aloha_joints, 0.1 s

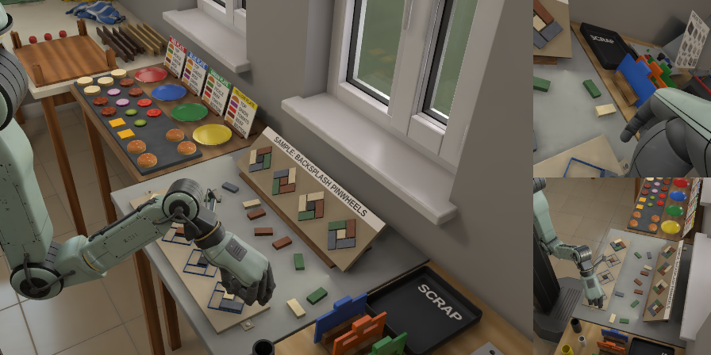R joints 27 -6 131 -16 -92 24, 431 -222 57, 1 2 -100, 55 -83 -1, 33, tips 19 20 148, 19 92 149, 8 52 86, -13 48 77. Torso joints 669. Base. Camera 51 -879 930, 44 67 -60, 84 -53 1
[0.470, -0.104, 2.280, -0.281, -1.600, 0.427, 0.29, 0.019, 0.020, 0.148, 0.019, 0.092, 0.149, 0.008, 0.052, 0.086, -0.013, 0.048, 0.077, 0.669, 0.000, 0.000, 0.000]

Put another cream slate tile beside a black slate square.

[0.402, 0.014, 2.145, -0.443, -1.661, 0.691, 0.29, 0.019, 0.020, 0.148, 0.019, 0.092, 0.149, 0.008, 0.052, 0.089, -0.013, 0.049, 0.080, 0.669, 0.000, 0.000, 0.000]
